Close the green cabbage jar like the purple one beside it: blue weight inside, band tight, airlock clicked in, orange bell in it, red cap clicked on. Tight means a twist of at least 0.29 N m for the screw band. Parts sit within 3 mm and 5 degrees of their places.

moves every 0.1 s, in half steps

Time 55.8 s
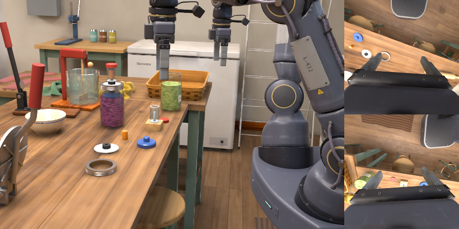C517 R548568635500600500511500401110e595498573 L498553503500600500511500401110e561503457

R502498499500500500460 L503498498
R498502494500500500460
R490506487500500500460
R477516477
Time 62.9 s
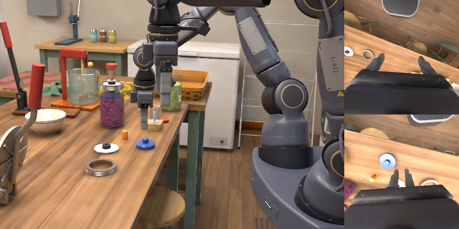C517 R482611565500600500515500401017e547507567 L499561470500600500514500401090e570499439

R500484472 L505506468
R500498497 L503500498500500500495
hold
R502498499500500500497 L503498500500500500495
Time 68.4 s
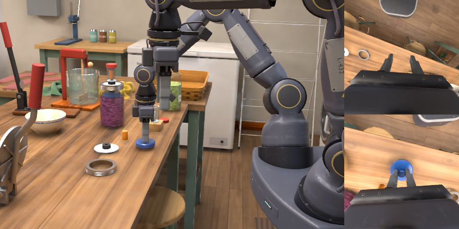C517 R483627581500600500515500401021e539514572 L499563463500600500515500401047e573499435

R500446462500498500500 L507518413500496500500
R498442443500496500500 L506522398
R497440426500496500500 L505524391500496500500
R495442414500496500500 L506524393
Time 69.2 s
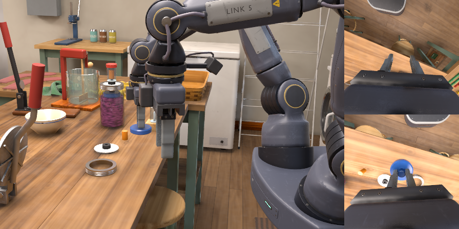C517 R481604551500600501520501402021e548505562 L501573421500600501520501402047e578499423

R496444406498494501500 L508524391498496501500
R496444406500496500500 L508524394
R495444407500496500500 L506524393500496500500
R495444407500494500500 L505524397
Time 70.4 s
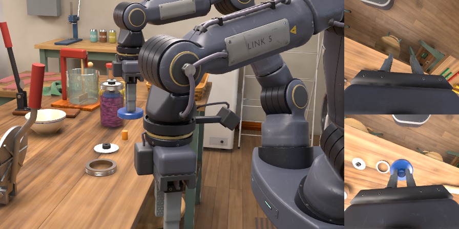C517 R478577505500600500527500404021e545505544 L503583379500600500525500403047e571505415

L502498503
R501498502500498500500
hold
R501498502500500500500
R502498503
hold
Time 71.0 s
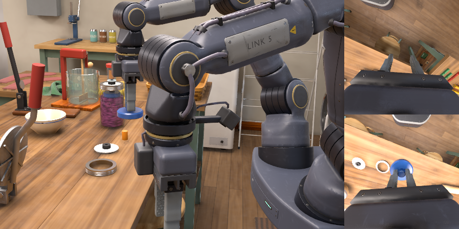C517 R478577505500600500528500404021e545505544 L503583379500600500525500403047e571505415

R504498505 L502496503
R502498506
L502496503
hold
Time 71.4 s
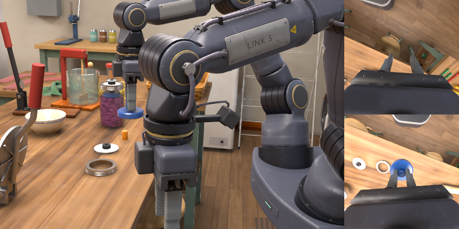C517 R478577505500600500528500404021e545505544 L504583379500600500525500403047e571505415

hold
hold
B500496498
B501489494
B502481489
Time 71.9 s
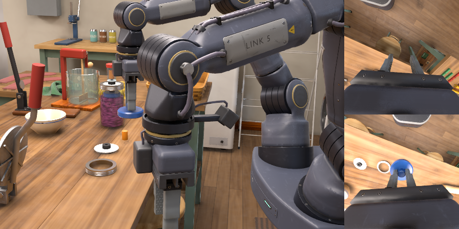C517 R478577507500600500527500404021e545505546 L503583381500600501524501403047e570505417

B502473485
B503464481
R503498503 B503456476
B503450472
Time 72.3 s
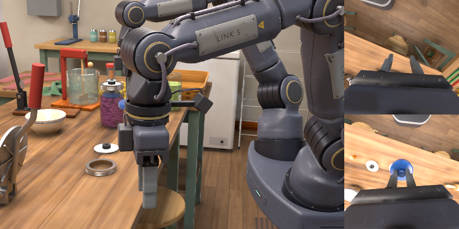C517 R476577529500600500522500402021e545505564 L494583402500600501519501402047e563505433

B503445470
B504439467
B504435464
B504432461
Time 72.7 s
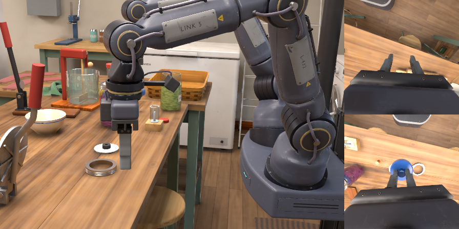C517 R475577561500600500514500401021e548505594 L483583433500600501511501401047e554505463

B504430461
B504428460
B504428460
B504427460
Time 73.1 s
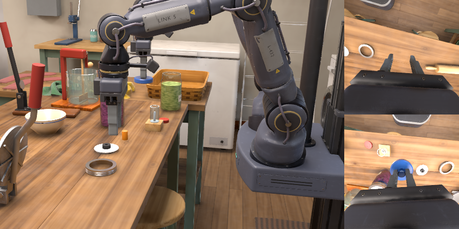C517 R480577612500600500501500400021e555505631 L470583484500600500498500400047e545505499

B504429461
B504431462
B504434463
B504439466
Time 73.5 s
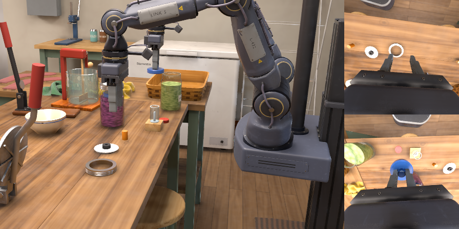C517 R489577654500600500490500401021e566505665 L465583528500600500487500401047e542505535

B504444469
B503450472
B503457476
B503464480
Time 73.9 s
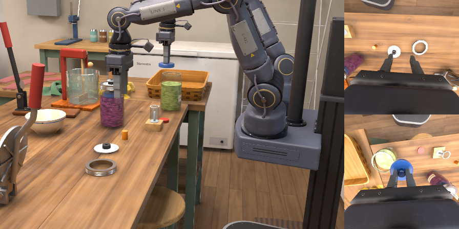C517 R499577685500600500481500402021e577505689 L465582561500600500478500402047e541505562

B502473485
B501481489
B501490494
hold
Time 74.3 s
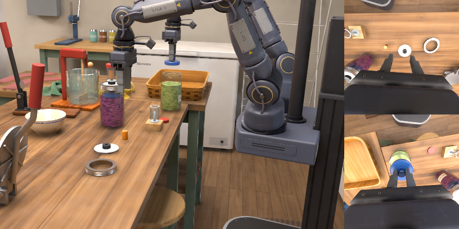C517 R504577697500600500478500402021e581505698 L466582574500600500475500403047e542505573

hold
hold
hold
hold
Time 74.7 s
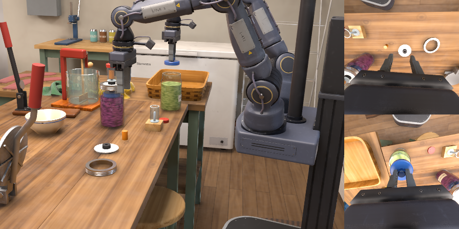C517 R503577697500600500478500402021e581505698 L465583574500600500475500403047e542505573

E506500
E526499
E557499
E592498
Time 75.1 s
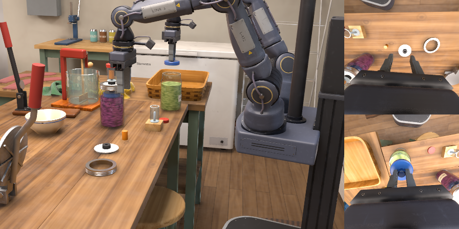C517 R503577697500600500478500402021e581505698 L465583574500600500475500403047e542505573

E621498
E638497
E642497
E633497
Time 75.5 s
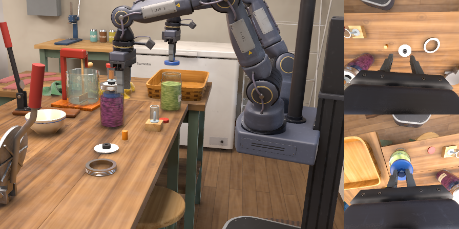C517 R503577697500600500478500402021e581505698 L465583574500600500475500403047e542505573

E610498
E575499
hold
hold
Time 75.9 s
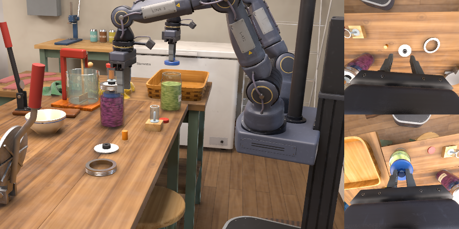C517 R503577697500600500478500402021e581505698 L465583574500600500475500403047e542505573

hold
hold
hold
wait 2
R503504504 L498508500500498500500
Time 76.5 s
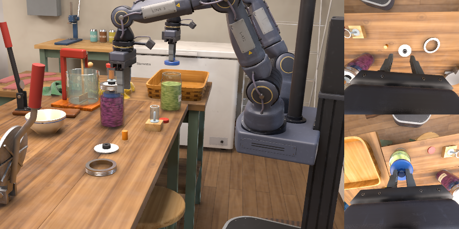C517 R503578697500600500478500402021e581505698 L465583574500600500475500403047e542505573

R503512506 L494522499498494500500
R503524508 L485542496498490500500
R503534508 L477560495500488500500
R503542506 L469578495500484500500
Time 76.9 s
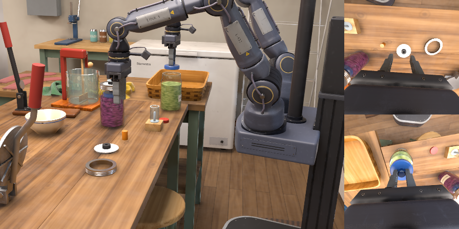C517 R504584699500600500478500402021e580506699 L461593574500600500482500402047e536508574

R503546504 L465590495500480502500
R502548502 L463594493500480502500
R504546499 L467590493500482500500
R502542500 L473580496500486500500
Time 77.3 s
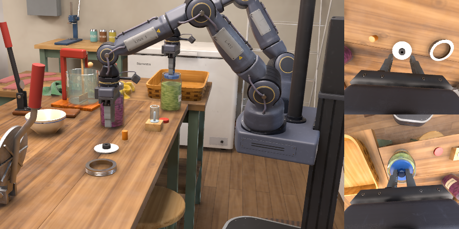C517 R504594699500600500478500402021e578508700 L453613572501600500496500400047e524517577

R502538500 L481570497500488502500
R502528502 L488552498
R504516501 L496536501
R504506501 L500522502500498500500
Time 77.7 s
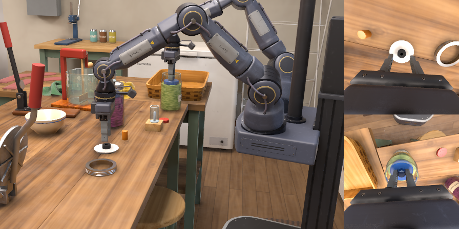C517 R504599699500600500478500402021e576509700 L451624572500600500500500400047e518524577

L502512502
L502504500
hold
hold
hold
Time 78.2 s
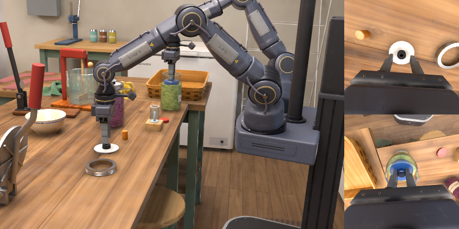C517 R504599699500600500478500402021e576509700 L451625572500600500501500400047e517525577

L502504502
L500512500
L500520500
L502524500
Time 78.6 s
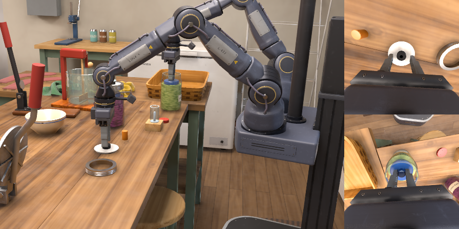C517 R504599699500600500478500402021e576509700 L450629572500600500501500400047e516526577

L502520502
L502512502
L502504502
hold
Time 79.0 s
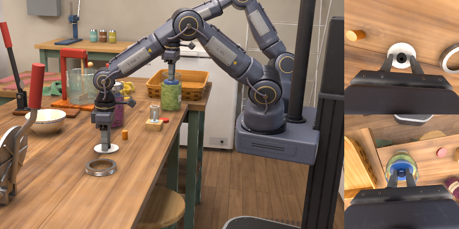C517 R504599699500600500478500402021e576509700 L450631572500600500501500400047e515528578

hold
L502498500500500500495
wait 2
L502498502
L502498502500500500495
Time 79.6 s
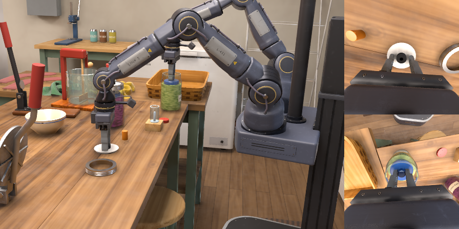C517 R504599699500600500478500402021e576509700 L450631572500600500501500400042e515528577

hold
L502498502500500502495
hold
L502496500498500500495
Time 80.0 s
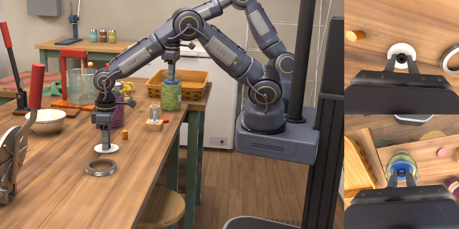C517 R504599699500600500478500402021e576509700 L450631572500600500501500400027e515528577

hold
L502498502500500500495
L502498502
hold
L502498500500500500505
hold
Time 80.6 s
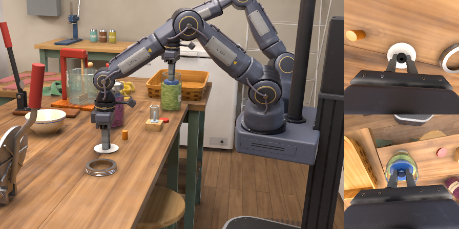C517 R504599699500600500478500402021e576509700 L450631572500600500501500400026e515528578

hold
R502500500500500500505
R502500500500500500510
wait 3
R502496502
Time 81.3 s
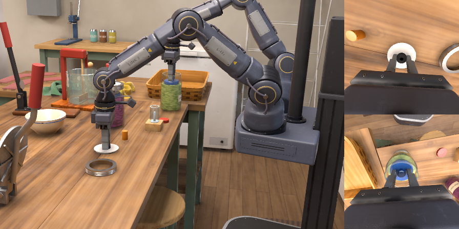C517 R504600699500600500478500402031e576509700 L450631572500600500501500400026e515528578

R502488502 L502492502
R502478502 L503482504
R504464499 L505464509500502500500
R506452501501500504500 L511448519500506500500
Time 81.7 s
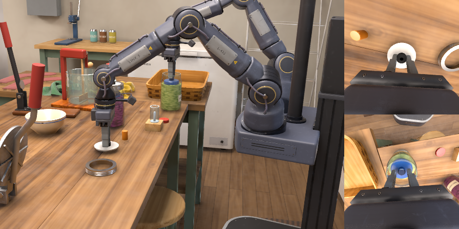C517 R504596699500600500478500402031e577508700 L450628573500600500501500400026e516526578

R515450504501498508500 L515432534500508500500
R525456506502494514500 L521424545500510500500
R538468511503492522500 L525416557500514500500
R546480513504490530540 L529414562500516500500
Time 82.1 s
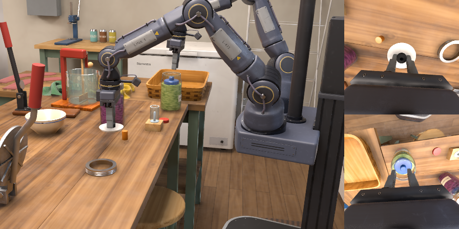C517 R508587700490599502481500402031e589502701 L454613581500600500493500400026e524517580

R553490514505488534540 L530414564500514500500
R557496514505486536540 L530414566500514500500
R552502510505486536540 L528414565500516500500
R544510510503488536540 L528416565500516500500
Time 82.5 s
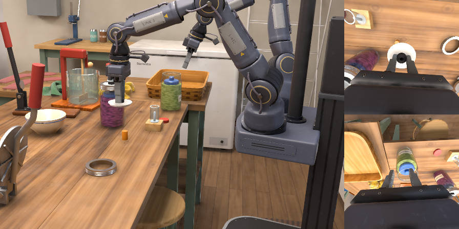C517 R519586703465593503491500400048e611497705 L460594595500600500482500402026e533509582

R531524507501488536540 L528418565500516500500
R519536505501486536540 L530422568500516500500
R506546499501486536533 L533438574500514500500
R498554498500488538500 L534452582500514500500
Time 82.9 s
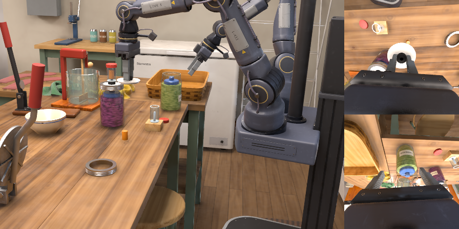C517 R523593704441581499501500400106e620497707 L466579610500600500471500404026e539505585

R495558497500488538500 L538472589500516500500
R495556497498486539500 L543486597500516500500
R495556497498486539500 L545496600500516498500
R497554496495488537500 L545498600500516498500
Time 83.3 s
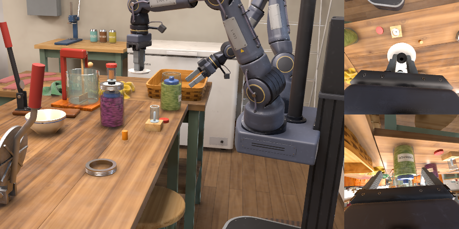C517 R522604703424565493509500400110e606500711 L473575627499600499462499408026e541504591

R497550496495488533500 L544500603502516500500
R497540496496490529500 L545500600502514500500
R499526496497492523500 L545498600502514500500
R500516498498496514500 L545498598500516500500
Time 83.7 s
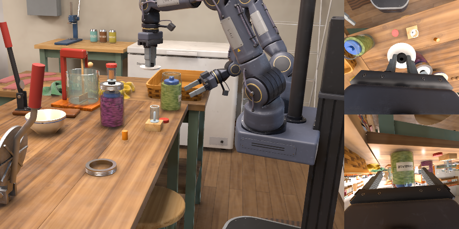C517 R522615702412545484518500402110e586511719 L483575651500600500450500413026e541505600

L543498599500516500500
L544498603500516500500
R502498498500500502500 L543500599500516500500
R502498498 L545500598502516502500
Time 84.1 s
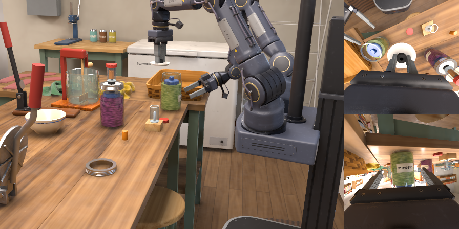C517 R522616702411542483518500402110e583514721 L492575673500600499440499420026e541508612

L545500598502514500500
L543500597502514500500
L537506584500512500500
L530512566500510500500
